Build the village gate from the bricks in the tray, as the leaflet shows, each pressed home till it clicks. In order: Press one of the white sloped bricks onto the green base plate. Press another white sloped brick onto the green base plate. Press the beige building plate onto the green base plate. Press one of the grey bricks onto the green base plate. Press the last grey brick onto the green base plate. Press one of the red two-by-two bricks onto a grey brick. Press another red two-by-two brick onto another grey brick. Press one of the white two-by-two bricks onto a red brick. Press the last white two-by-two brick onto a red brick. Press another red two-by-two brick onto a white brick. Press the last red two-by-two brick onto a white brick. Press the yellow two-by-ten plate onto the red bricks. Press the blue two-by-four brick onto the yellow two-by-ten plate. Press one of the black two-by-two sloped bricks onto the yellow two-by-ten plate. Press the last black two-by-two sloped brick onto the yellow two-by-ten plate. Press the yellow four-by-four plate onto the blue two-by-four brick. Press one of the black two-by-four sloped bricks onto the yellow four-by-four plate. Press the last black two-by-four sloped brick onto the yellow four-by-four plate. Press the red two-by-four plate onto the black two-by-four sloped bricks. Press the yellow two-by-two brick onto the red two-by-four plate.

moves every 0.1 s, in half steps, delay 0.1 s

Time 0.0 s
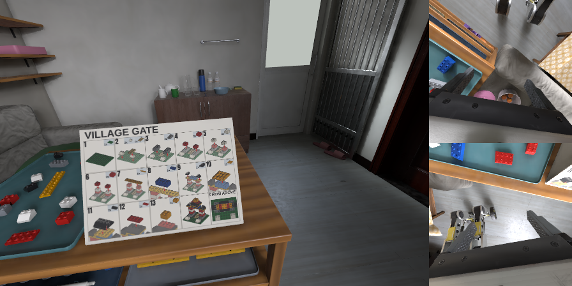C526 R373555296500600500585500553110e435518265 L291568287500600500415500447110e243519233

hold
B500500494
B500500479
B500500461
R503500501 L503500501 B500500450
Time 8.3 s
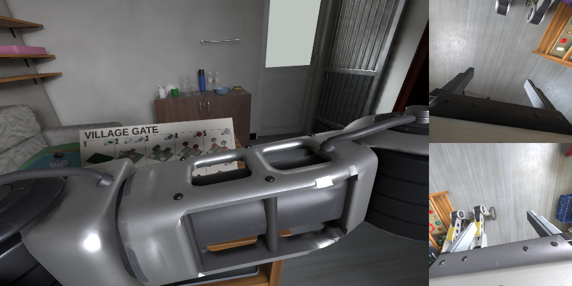C526 R553555140500600500521500402110e503518091 L573568220500600500479500598110e538519283

hold
hold
hold
B503500500
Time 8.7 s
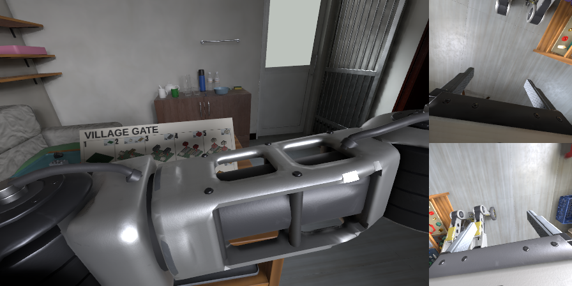C526 R556555141500600500521500402110e506518092 L576568221500600500479500598110e542519284

B510500500
B520500500
B530500500
B540500500
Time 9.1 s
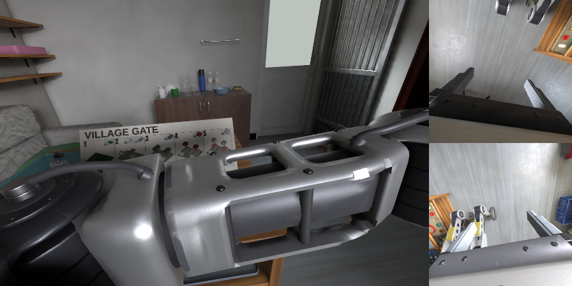C526 R560555142500600500521500402110e510518093 L579568222500600500479500598110e545519285

B549500500
B556500500
B561500500
B565500500
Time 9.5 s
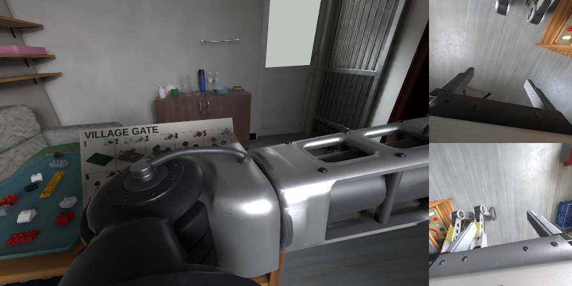C526 R579555146500600500521500402110e529518097 L599568226500600500479500598110e565519289

B568500500
B570500500
B569500499
B567500499
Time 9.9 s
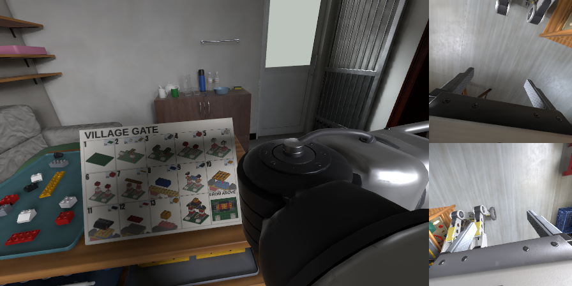C526 R607555152500600500521500402110e557518103 L627568232500600500479500598110e593519295

B564500500
B559500500
B553500500
B545500500
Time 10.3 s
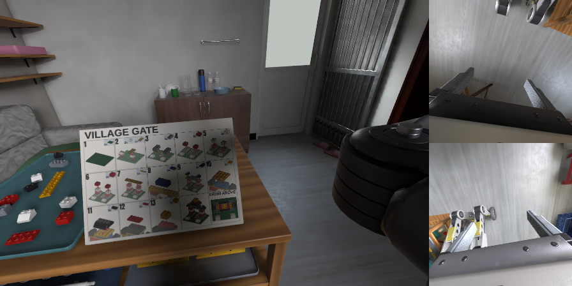C526 R634555158500600500521500402110e584518109 L654568238500600500479500598110e620519301

B537500500
B527500500
B517500500
B507500500
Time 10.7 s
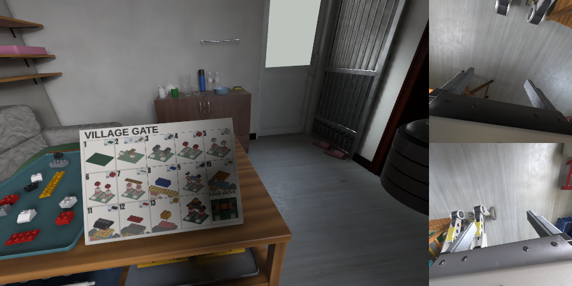C526 R650555161500600500521500402110e600518112 L670568241500600500479500598110e636519304

B503500504
B506500510
B512500517
B517500524
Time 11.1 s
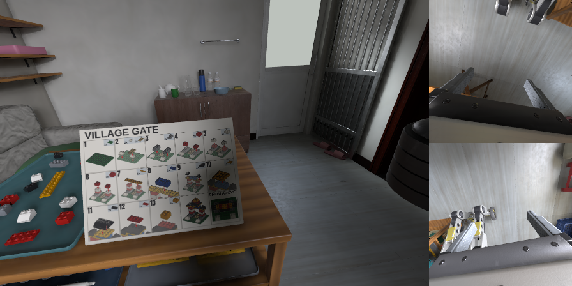C526 R653555163500600500522500403110e604518114 L672568243500600500478500597110e637519306

B521501532
R501500502 B526501539
B530501545
L501502502 B534501551
